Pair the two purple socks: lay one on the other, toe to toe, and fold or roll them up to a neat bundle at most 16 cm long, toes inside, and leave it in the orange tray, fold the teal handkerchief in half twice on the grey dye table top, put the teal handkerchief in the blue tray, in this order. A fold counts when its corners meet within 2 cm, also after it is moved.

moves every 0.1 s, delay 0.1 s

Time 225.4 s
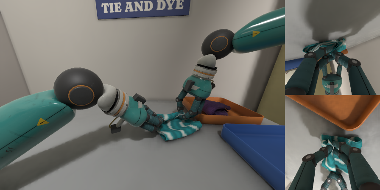C517 R539545328481597516540523411000t500491647i512506647m488506648e608471274 L514543318568556547462471588000t500505646i512493648m488501645e415543254 E506517

R500501500497500499500 L499501500494500498500e498497504
R501500500499500500500 L500500500497500499500
hold
R500500501
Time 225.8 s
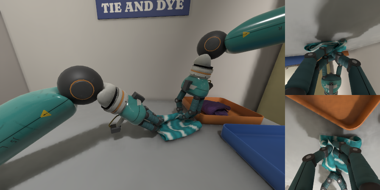C517 R538546328483598512540518410000t500491647i512506647m488506648e606471276 L514543317570558543462479590000t500505646i512493648m488501645e415542256 E506517

hold
R500499500
R501495498499500499500 L500496499499500500500
R501491496498500499500 L501491497497500501500
R502483493498500499500 L503484495493499502500
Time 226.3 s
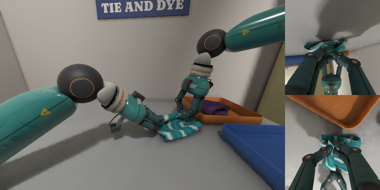C517 R539544327484598511540517410000t500491647i512506647m488506648e605470276 L514542317569558542462480590000t500505646i512493648m488501645e415541256 E506517

R504478489497500498500 L505478492490499503500
R500503501500500500500 L500501500500500500500
hold
hold
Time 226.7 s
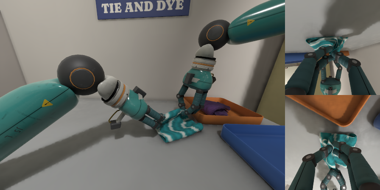C517 R539543326484598509540515410000t500491647i512506647m488506648e606468275 L514541316569560541461483591000t500505646i512493648m488501645e417541259 E506517

hold
hold
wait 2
Le489490510
Le476477522
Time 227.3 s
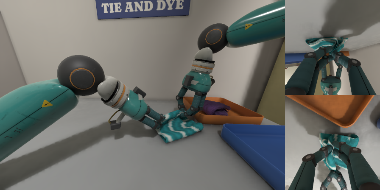C517 R539542326484598510540516410000t500491647i512506647m488506648e606469275 L514540316569560541461483591000t500505646i512493648m488501645e417541259 E506517

L500501500
L500502500
hold
hold
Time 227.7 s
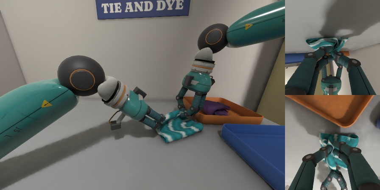C517 R539542326484598510540516410000t500491647i512506647m488506648e606469276 L514541316569560541462483591000t500505646i512493648m488501645e416540260 E506517

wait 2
B494498500
B482493500
B469489500
B464488499
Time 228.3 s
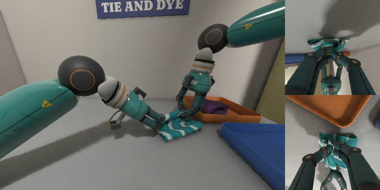C517 R539541327484598509540515410000t500491647i512506647m488506648e606467275 L514540317569561540462483591000t500505646i512493648m488501645e415538260 E506517

B470490499
B484494500
hold
hold
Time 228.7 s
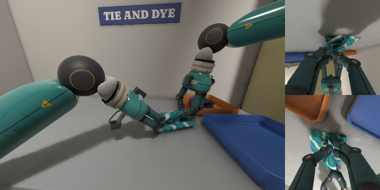C516 R539540328484598510541516410000t500491647i512506647m488506648e607467278 L515538318568560541461482590000t500505646i512493648m488501645e416538262 E506517

hold
hold
hold
L500500500
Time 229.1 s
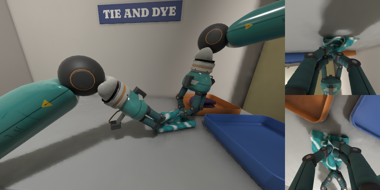C517 R538544328484598510540516410000t500491647i512506647m488506648e605470277 L513542317569560541461483591000t500505646i512493648m488501645e414541261 E506517

hold
hold
hold
Le489490510
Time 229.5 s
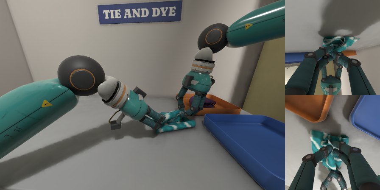C517 R538544328484598510540516410000t500491647i512506647m488506648e605470277 L513542318569560541461483591000t500505646i512493648m488501645e414541261 E506517

Le477476522
Le473467528
Le475463528
L500500500e479462527
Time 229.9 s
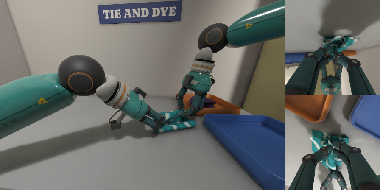C517 R537544328484598510540516410000t500491647i512506647m488506648e605470277 L513542318568560541461483591000t500505646i512493648m488501645e407533269 E506517

Le484461525
Le487461524
L499499501500500500500e490461522
Le494462520
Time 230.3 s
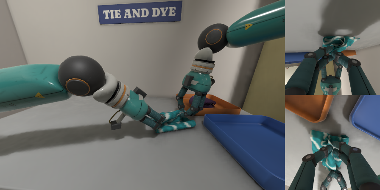C517 R538544328484598510540516410000t500491647i512506647m488506648e605470277 L513542318568560541461483591000t500505646i512493648m488501645e400516280 E506517

Le497462519
Le500463518
Le502464516
Le504465515
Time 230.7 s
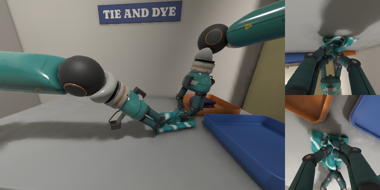C517 R538544328484598510540515410000t500491647i512506647m488506648e605471277 L513542318568560541461483591000t500505646i512493648m488501645e398500288 E506517

Le506466514
L500500500e507471511
Le504482506
hold
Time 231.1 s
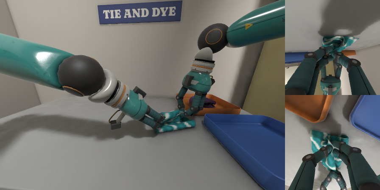C517 R538543328484598510540516410000t500491647i512506647m488506648e605470277 L513542318569560541462483591000t500505646i512493648m488501645e400486294 E506517

hold
hold
R500496499499501500500 L500496500497501500500
R500491498499502499500 L500491499494501501500
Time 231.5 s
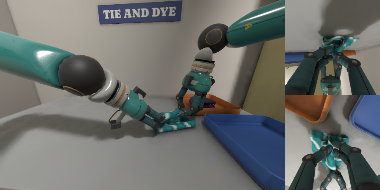C517 R538544328484598510540515410000t500491647i512506647m488506648e605470277 L513542318569561540462483591000t500505646i512493648m488501645e401485294 E506517

R501485496498504499500 L501484499490503502500e501475504
R501480494497506499500 L501479497487504502500e504465504
R502476491496505499500 L502474495486503502500e507456504
R503476487496503499500 L503475491486502503500e509457503
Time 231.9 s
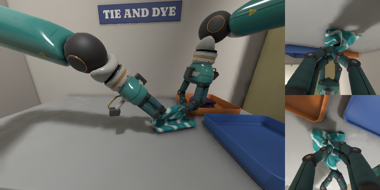C517 R538535325486599507534511407000t500491647i512506647m488506648e605465276 L513533316568569525466499594000t500505646i512493648m488501645e402469296 E506517

R505480482497501499500 L504479486486501503500e510466502
R506485480498500499500 L506484482488501502500e509476502
R506493477 L506493479489501502500e507487502
R506501475 L506501477490501502500e508496503
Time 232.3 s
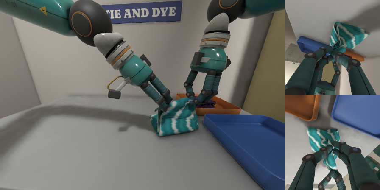C517 R540529318487599504533508406000t500491647i512506647m488506648e608462274 L515527310566574512467513594000t500504646i512493648m488501645e405459297 E506517

R506506477 L506506479492501501500
R505513479501500500500 L505512481494500501500
R505512483502500501500 L505512483497500500500
R505512484 L504512485498500500500
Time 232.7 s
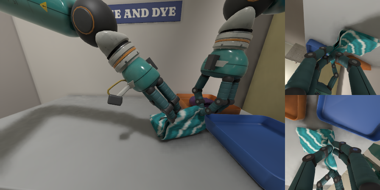C517 R542532308487599505533509406000t500491647i512506647m488506648e613462269 L517530301565576504467523592000t500504646i512493648m488501645e408460298 E506517

R503509488 L503509488
R502506492501500500500 L502506493499500500500
R501503497
R500501499 L500501499
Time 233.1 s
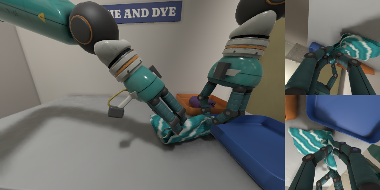C517 R544535303487599507533511406000t500491647i512506647m488506648e617463266 L519533296565576502468525591000t500504646i512493648m488501645e410464299 E506517

hold
hold
R499503501499500500500 L499503501501500500500
R499507503 L499506503502500499500
R498510507499500500500 L498509506504500499500e498507500
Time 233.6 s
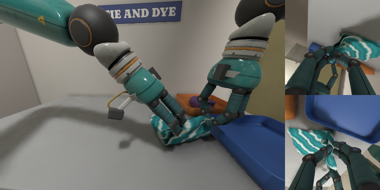C517 R543536303487599506533510406000t500491647i512506647m488506648e617464266 L518534296565576503468524592000t500504646i512493648m488501645e410465299 E506517

R497510512 L497510510506500499500e497508499
R496507516501500500500 L496508514508499499500e495509498
R495503519503500501500 L495504518509499499500
R495502520505500501500 L494502519509499500500
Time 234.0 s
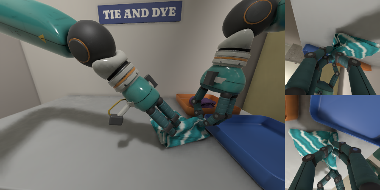C517 R542540309486599506533511406000t500491647i512506647m488506648e614466269 L517538301566574511467515593000t500504646i512493648m488501645e408469299 E506517

R495500520506500502500 L494500519508500500500
R496500520506500502500 L495500519508500500500
R495500519506500502500 L495500519508500501500
R495500519506501502500 L495500518508500501500e497499499
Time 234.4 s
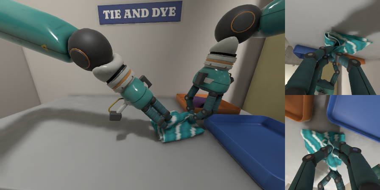C517 R540540318484598514533519407000t500491647i512506647m488506648e612468271 L515538310566572520467503594000t500504646i512493648m488501645e406470298 E506517

R496500517506501502500 L496501516508500501500e499499500
R497500513505500502500 L497501512506500501500
R498500508503500501500 L498500508503500501500
R499500504 L499499504
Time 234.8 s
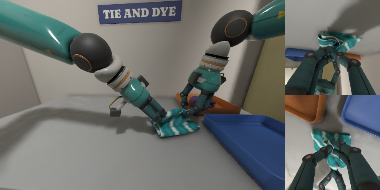C517 R538540325481596522532527409000t500491647i512506647m488506648e611469272 L513538317565571527468493594000t500504646i512493648m488501645e405470298 E506517

L499500501
hold
R500500500
hold
L500500500501500500500
R500500502501500501500 L500501502502500500500
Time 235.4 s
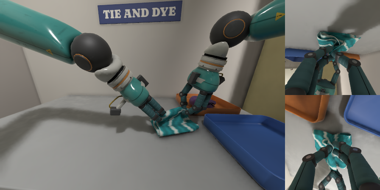C517 R538540326481596522531527409000t500491647i512506647m488506648e610469272 L513538317565571528467493594000t500504646i512493648m488501645e405470297 E506517

R500501505503499501500e501498499 L499501504503500500500
R500502509505499502500 L498502508505500500500
R499503513507500502500 L498503512508500500500
R499504514507500502500 L498504513509500501500
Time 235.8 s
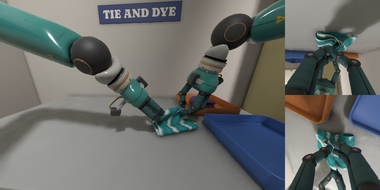C517 R538541328479594527531533411000t500491647i512506647m488506648e611469272 L513539320565569532467487594000t500504646i512493648m488501645e404472297 E506517

R498503514507500503500 L497503513508500501500
R498502514506500503500 L497503512507500501500
R498503513505500502500 L497503511506500501500
R499503512504500501500 L497503511506500501500e500503500
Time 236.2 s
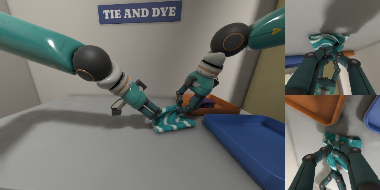C517 R537542335475590536530542415000t500491647i512506647m488506648e611472272 L512540326564566540468476592000t500504646i512493648m488501645e404476297 E506517

R499502511503500501500 L498503510505500501500
R499501509503500500500 L499502507504500501500
R499501506502500500500 L499501504e498507498
L499501502501500500500
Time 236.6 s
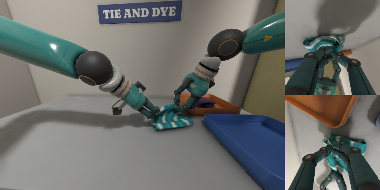C517 R536543339475588540530546417000t500491647i512506647m488506648e610474273 L511541330563564544468469590000t500504646i512493648m488501645e404477297 E506517

hold
hold
hold
R501501500499500500500
R501502499498500499500 L500501499500500499500
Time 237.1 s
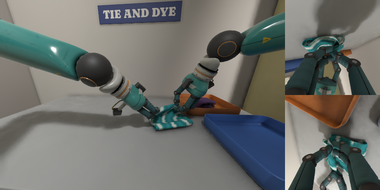C517 R536543339475588540530547417000t500491647i512506647m488506648e610474273 L511541330563563545468469589000t500504646i512493648m488501645e403479296 E506517

R502503499495501498500 L501503498499501498500
R502504499493501498500 L502505497498501498500e498508498
R502505499492501497500 L502505498e498511498
R502505498493500497500 L502504498499501499500e497511497
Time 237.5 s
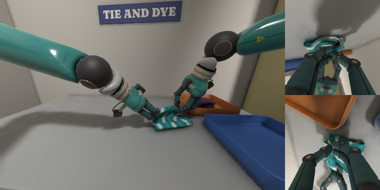C517 R536545339477591534530540414000t500491647i512506647m488506648e608474274 L512542329565562543468471590000t500504646i512493648m488501645e403481296 E506517

R502504498494500498500 L501503498499501498500e498507498
R501502499496500499500 Le499503499
L500502499
hold
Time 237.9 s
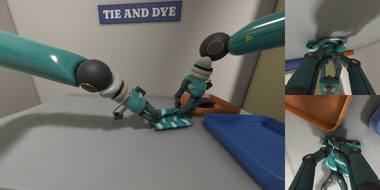C517 R537546338480594526531531410000t500491647i512506647m488506648e606474276 L512544329567562542468473591000t500504646i512493648m488501645e402485295 E506517

L500500500
hold
R501500499 L500499500
R500496498498500499500 L500496498497500500500
R500492496496500499500 L500491496494500500500
